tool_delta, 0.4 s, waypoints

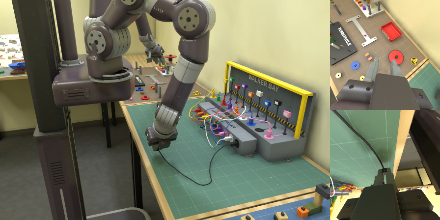R -31 481 830, -17 80 57, -94 4 -34, 12. L -31 333 1568, 31 74 60, 89 1 -46, 36. Base. Camera 531, 0 38 92, 100 1 0

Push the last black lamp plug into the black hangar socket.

R477419433483535450488 L500499501500500500500 B500500500
